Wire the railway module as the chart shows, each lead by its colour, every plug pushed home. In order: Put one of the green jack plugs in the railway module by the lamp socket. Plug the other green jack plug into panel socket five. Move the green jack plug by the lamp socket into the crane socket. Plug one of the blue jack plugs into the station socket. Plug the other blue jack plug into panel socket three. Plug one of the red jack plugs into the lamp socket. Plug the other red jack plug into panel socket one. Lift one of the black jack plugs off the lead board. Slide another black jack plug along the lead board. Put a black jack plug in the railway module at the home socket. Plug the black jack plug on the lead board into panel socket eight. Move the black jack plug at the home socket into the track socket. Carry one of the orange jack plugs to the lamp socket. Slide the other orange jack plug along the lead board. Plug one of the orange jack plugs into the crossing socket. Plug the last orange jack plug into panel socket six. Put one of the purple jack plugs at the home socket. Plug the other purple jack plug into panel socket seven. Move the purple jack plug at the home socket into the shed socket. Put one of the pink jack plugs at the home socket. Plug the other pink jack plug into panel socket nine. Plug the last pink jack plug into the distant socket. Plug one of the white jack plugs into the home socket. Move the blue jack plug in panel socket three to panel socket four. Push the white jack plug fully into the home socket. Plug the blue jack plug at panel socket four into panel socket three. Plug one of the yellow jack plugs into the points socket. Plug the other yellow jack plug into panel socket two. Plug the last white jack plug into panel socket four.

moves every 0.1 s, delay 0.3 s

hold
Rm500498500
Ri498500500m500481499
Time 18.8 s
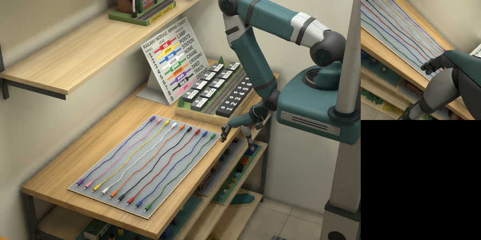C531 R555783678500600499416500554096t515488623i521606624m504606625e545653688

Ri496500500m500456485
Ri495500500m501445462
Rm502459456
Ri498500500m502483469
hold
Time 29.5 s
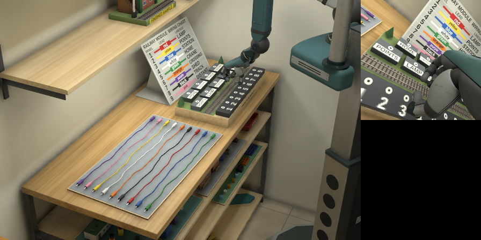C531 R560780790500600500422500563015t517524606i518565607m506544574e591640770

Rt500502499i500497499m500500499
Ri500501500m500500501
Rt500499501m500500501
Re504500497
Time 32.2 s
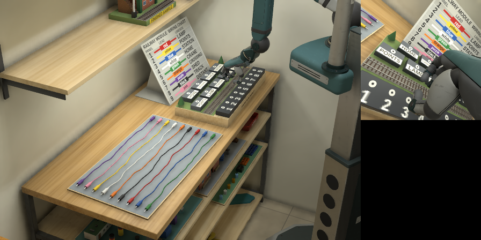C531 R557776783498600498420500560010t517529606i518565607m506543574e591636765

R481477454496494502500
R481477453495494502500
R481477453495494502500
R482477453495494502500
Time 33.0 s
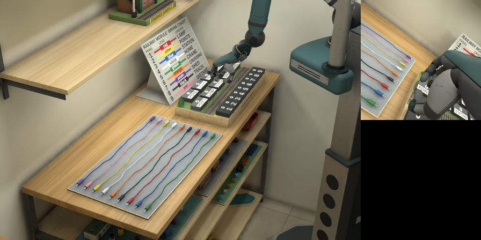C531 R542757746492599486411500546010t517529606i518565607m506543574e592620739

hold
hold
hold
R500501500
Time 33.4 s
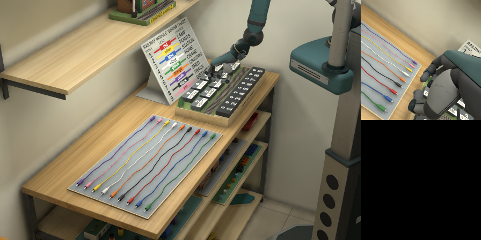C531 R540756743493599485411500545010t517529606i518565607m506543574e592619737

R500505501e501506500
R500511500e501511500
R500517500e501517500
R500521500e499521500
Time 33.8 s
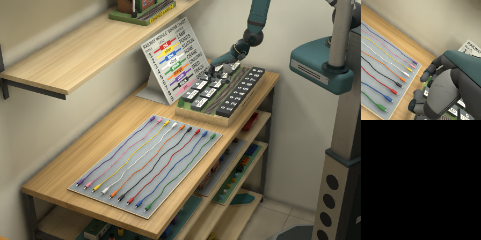C531 R540757743493599485411500545010t517529606i518565607m506543574e592620737

R500526501e497525501
R500525500e497525501
R501523500e499523500
R501523500e499523500
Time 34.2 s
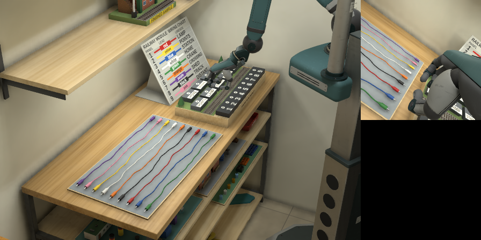C531 R540765743493599485411500545010t517529606i518565607m506543574e592628737

R501523500e499523500
R500521500e500521500
R500519500e501519500
R500520500e500520500
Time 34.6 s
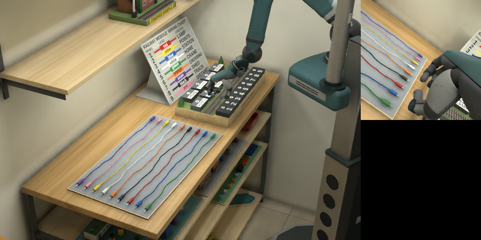C531 R541775743492599485411500545010t517529606i518565607m506543574e591638737

R500520500e500520500
R500520500e500521500
R500519500e501520500
R500520500e501520500
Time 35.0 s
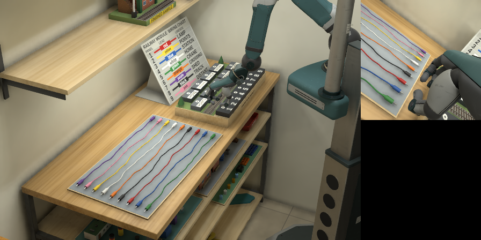C531 R540784743493599485411500545010t517529606i518565607m506543574e591647737

R500521500e500521500
R500521500e500522500
R500521500e500521500
R501521500e500521500
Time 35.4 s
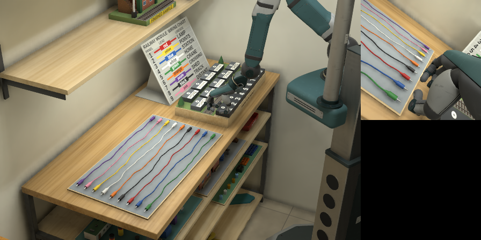C531 R540793743493599485411500545010t517529606i518565607m506543574e591655737

R501520500e501520500
R500516501e504517499
R500510500e505512499
R500504500
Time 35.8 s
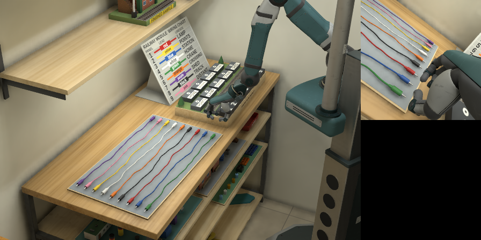C531 R541801743493599485411500545010t517529606i518565607m506543574e591664737

hold
hold
hold
hold
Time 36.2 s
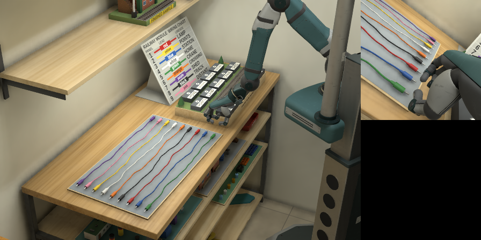C531 R540803743492599485411500545010t517529606i518565607m506543574e593667736

R497508491499499501500
R494517483499497501500
R494521482499497501500
R496519487499498501500
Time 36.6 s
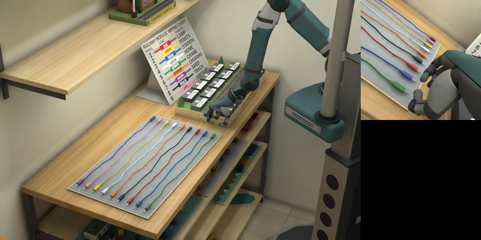C531 R540805742492598484410500544010t517529606i518565607m506543574e591668736

R499516493
R501513496
R504511497
R506507497500499500500
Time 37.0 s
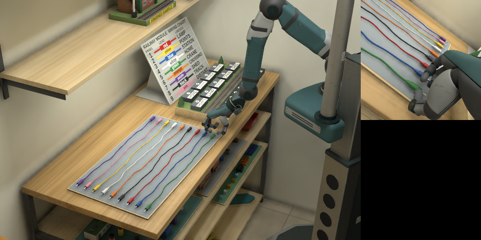C531 R538812736492598483409500541010t517529606i518565607m506543574e585675734

R505504497
hold
hold
hold
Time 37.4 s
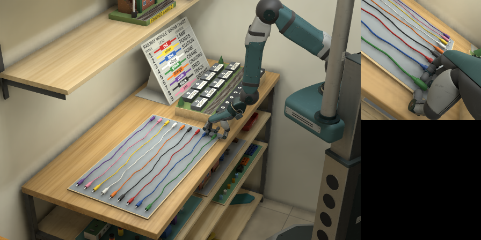C531 R540816735492598483409500541010t517529606i518565607m506543574e583677734

Rt500505500i500496500
hold
Ri500496500
Rt501502500i501496500
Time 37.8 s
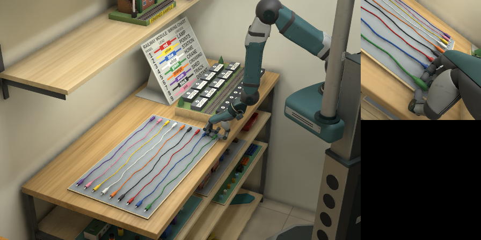C531 R540816735492598483409500541008t517530606i518564607m506543574e583678734

Ri501496500
Rt500497500i500496500
Rt500498500i500500499m500500499
Rt500499499m500500498
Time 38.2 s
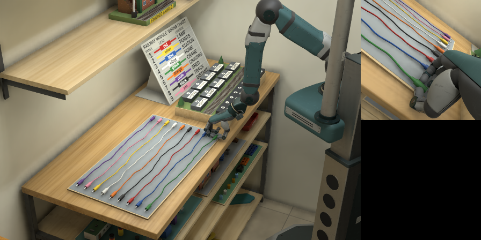C531 R540816735492598483409500541002t518534606i519559608m506543574e583678734

R500500500504495499500t500502500i500499500m500500498
R500501500511485497500m500500498
R499501500516477496500
R499501499518475496500m500500499
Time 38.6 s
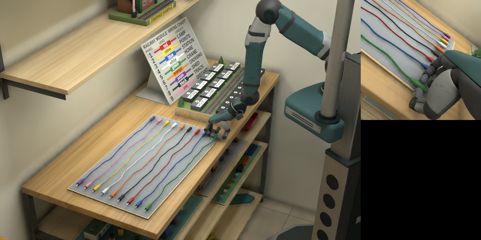C531 R540816735493598484408499538003t518533606i519559607m506543572e583677734

R498501499519474498500
R498502498519474499500t500501499
R497502498519474501500
R496502497519475503500
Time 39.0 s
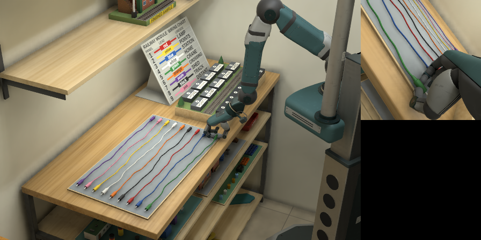C531 R540816736499600508400499504002t518533606i518558607m506543571e583677732

R495502497520476505500
R495502497520476507500
R495502497521478510500
R496502497521479512500
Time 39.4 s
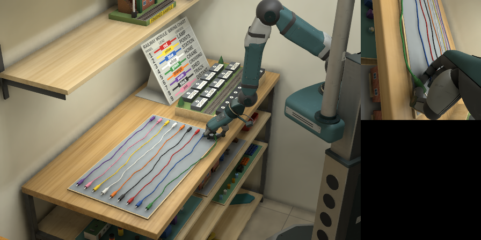C531 R538815736488594533405499468001t518534606i519557607m506543571e582678730

R497502498521482513500
R498503499520484514500
R500503500519487515500
R501502500517490515500
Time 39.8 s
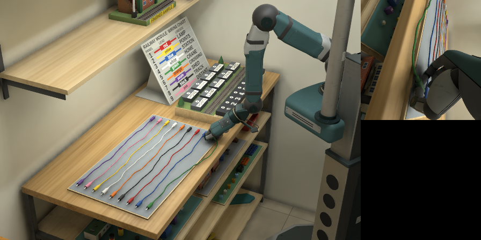C531 R535815735462576552419499441001t518534606i519557607m506543571e578684728

R501502500512493512500
R500502500506497506500
R500502500502499502500
hold
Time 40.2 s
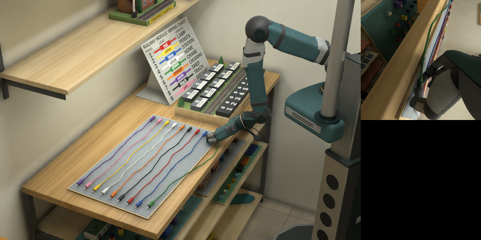C531 R534814735440554560429500429001t517534606i518558608m506543571e573695727

hold
R500493500t501502500i501497499m500501499
R500485501t501504498i501495497m500500498
R501480502499501500500t501505498m500500497
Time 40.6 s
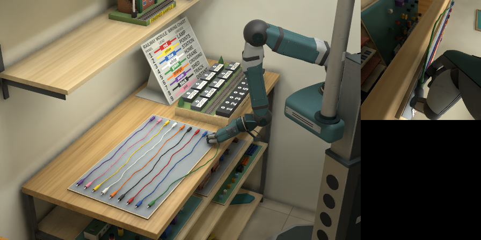C531 R534814735439551560430500429001t517534606i518558608m506543571e572696727

R502479505497503500500t500503499i500497498m500500497
R507474515490509500500t500502499i500498499m500500497
R513469526483516500500
R517467533480519500500m500501498
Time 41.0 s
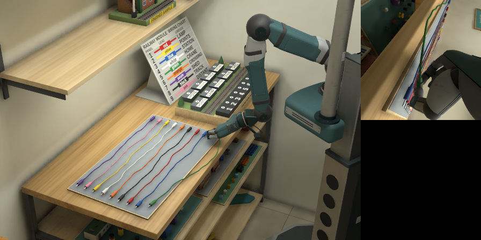C531 R534807736440553560429499430001t518534606i519557607m507543568e576688727

R517469534479520500500
R516470534479521501500t500503499i501497498m500501498
R515471535480521502500t500504499i501496498
R512471537480522503500t500505498m500500498
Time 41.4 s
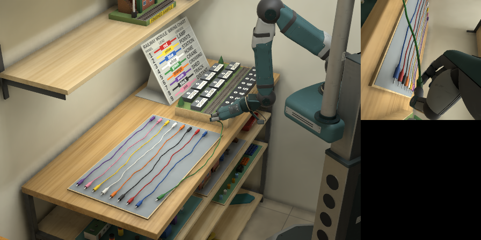C531 R541795748455568557414483452002t518534606i519557607m507544565e587672734

R509471538480522504500i501495498
R508471538481522504500t501506497i501494497
R510471538482522504500
R513471538482522505500t501507497i501493497
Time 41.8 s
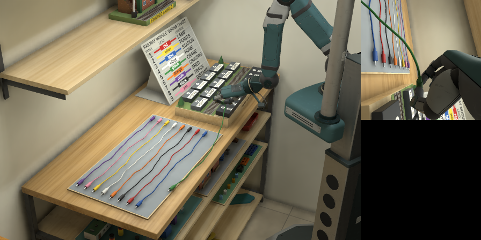C531 R546783761467582546406469488002t518534606i519557607m507545563e603659740

R516471536482522506500
R518471535483522507500
R520472534483523508500
R522472532483523508500
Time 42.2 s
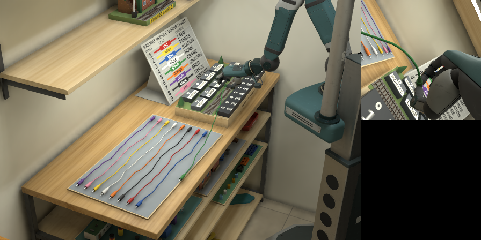C531 R551771775473591532410464526001t518534606i519557608m507545563e619650740

R523474531484522508500
R519482529484522509500
R511495527483521510500
R495516528482520511500
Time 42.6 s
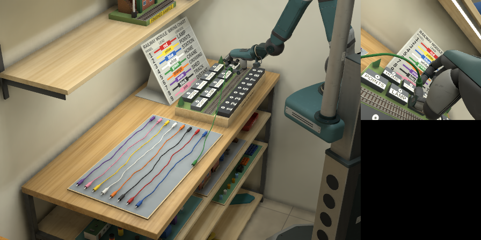C531 R560760787470594518429466562001t518534606i519557608m507545563e633645736

R479534529481518512500t501506497i501494496
R471544530481518513500t500507497
R469545529481518513500i501493496
R471545527482517512500
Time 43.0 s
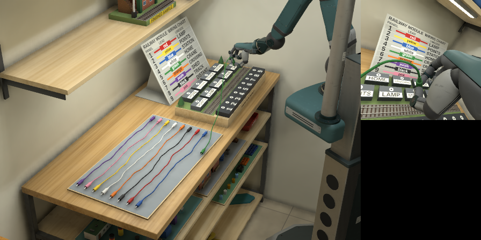C531 R558764798458591503456477586001t518534606i519557608m507545563e627648744

R473543524484515511500
R482538517489511508500
R491530509495506504500
R498517503499502502500
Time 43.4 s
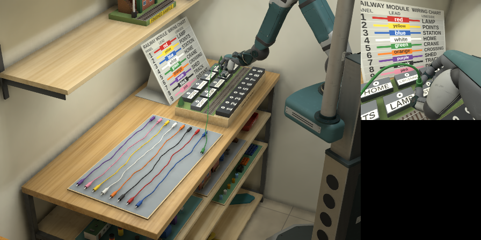C531 R545782808443581492481496598001t517534606i519557608m507545563e610663760

Rt501506497i501494497
Rt501504498i501496498
Rt501503499i501497498m500500501
hold
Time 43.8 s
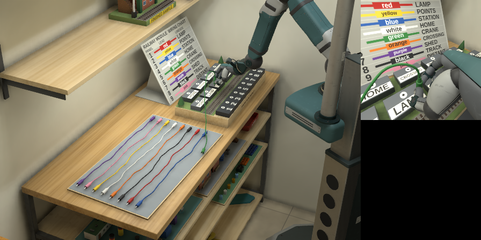C531 R542791810439579491486500599001t517534606i519557608m507545563e605670765

Rt500503499m500500502
hold
hold
R493502499501499501500
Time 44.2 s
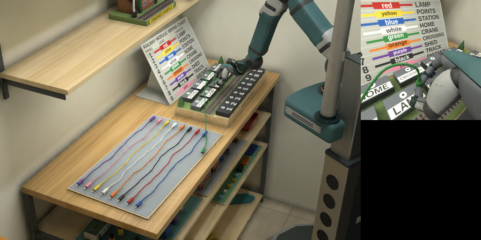C531 R542790810439579492486500599002t518534607i519557607m507545564e605669765

R486504498502498502500
R483506498503497503500
R484506498503497503500
R486506498503498503500
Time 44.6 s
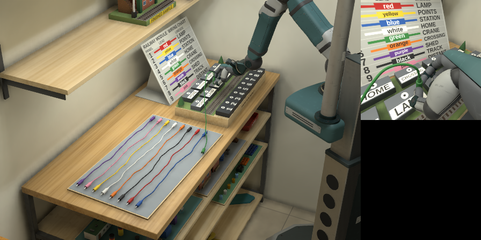C531 R538792810437578492484498599002t518534607i519557607m507545565e603671765

R489506498502498503500
R494507499
R498506499
R500505500
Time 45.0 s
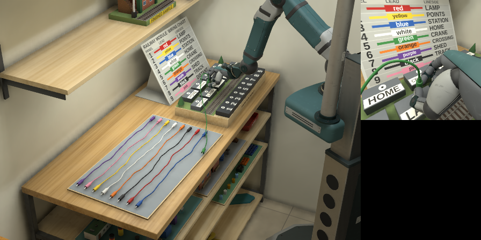C531 R533794809435576492481494598002t518534607i519557607m507545565e599676766

R500505500
R500505500
R500504500
Rt500504498
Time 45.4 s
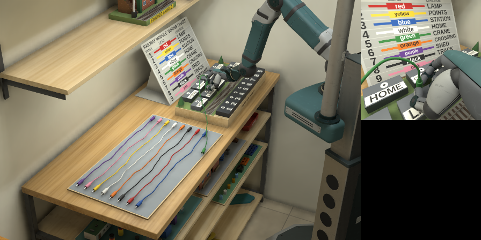C531 R533796809435575493481493598002t518534607i519557607m507545565e598678767

R500503500500500500500t500505498i500496498m500500499
Ri500495498
Rt501506498m500500498
Rt501507497i501494497
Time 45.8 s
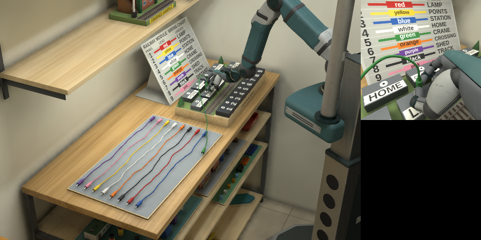C531 R533797809434575493481493598002t518534606i519557607m507545564e597678767

Rt501509496i502492496
Rt501516492i503486492m500500501
R500503500t502520489i504483489m500500501
R500505500t502520488
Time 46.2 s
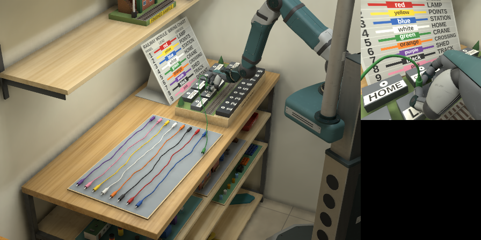C531 R533797809434575493481493598001t518534606i519557607m507545563e597678767

R500507500m500500499
R500509500
R499510499
R499508500
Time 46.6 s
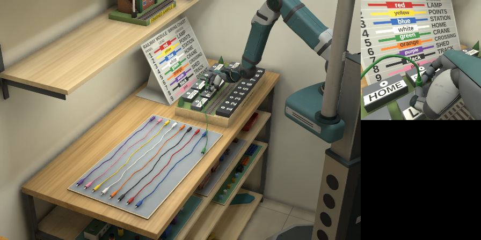C531 R533797809434575493481493598001t518534606i519557607m507545564e597679767

R500504500
hold
hold
hold
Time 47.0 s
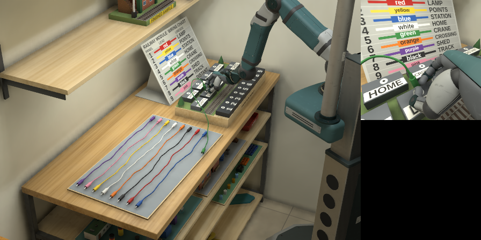C531 R533799809434575493481493598001t519534607i519556607m507545563e597680768

hold
hold
hold
hold
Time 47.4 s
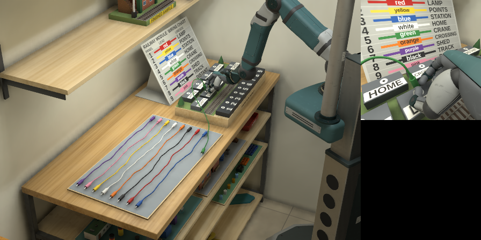C531 R533798809434575493481493598001t519534607i519555607m507545563e597680768

hold
hold
hold
hold
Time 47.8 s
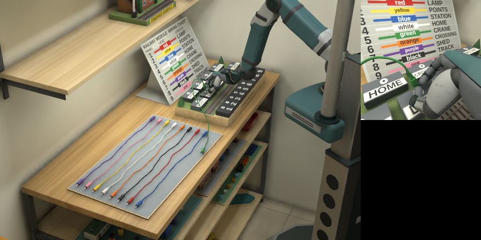C531 R533798809434575493481493598001t519534607i519555607m507545563e597680768

hold
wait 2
R500500501t500517489i503487492m500501500
R500499501t500513492i502491495
R499497501t499510494i501493497
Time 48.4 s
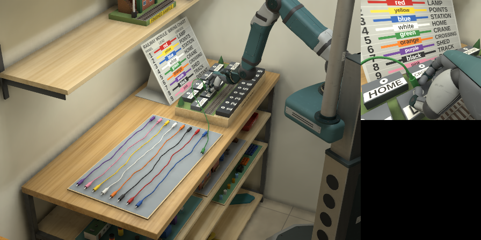C531 R533798809434575493481493598001t519534607i519555607m507545563e597680768

R499495501501499499500t499508495i501494497
R499495500503497497500t500507496i501495497
R499495499506493493500t500503500i500498499
R500497499511489488500t500502501i500499500
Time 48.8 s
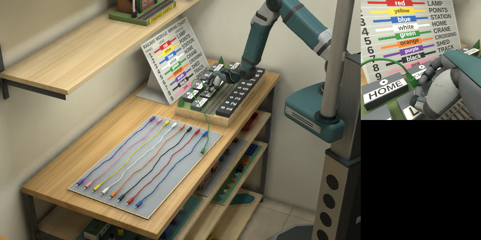C531 R532797809435576493481493598000t518539604i519552606m507545563e597679767

R500498499514485485500t500501503i500499502m500498512
R501499499515484484500t500502502
R501499499515483484500t500499501i500501501
R501499499513485486500t500502499i500497499m500501501
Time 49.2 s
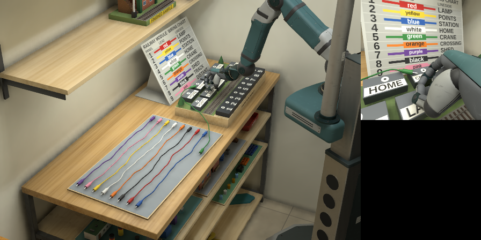C531 R533796809448585495465484592000t517540605i519552607m507544565e598676766

R500499499507492492500m500500497
Rt501504498i501496498
R500500500500500500500t501502499i501498499m500500497
Rm500500497
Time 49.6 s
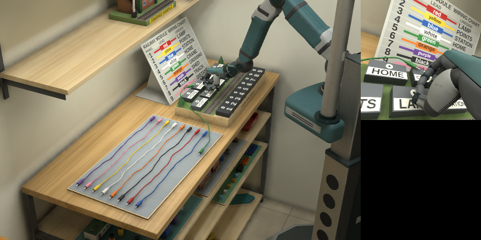C531 R534796809465594502444477580000t517540606i519552608m507544573e599674764

R500498501
R497489503499500498500t500498499i499502499m499500500
R492482508498499496500t500493501i499509500m499500504
R482484517496498492500t500489501i498513500m500500505
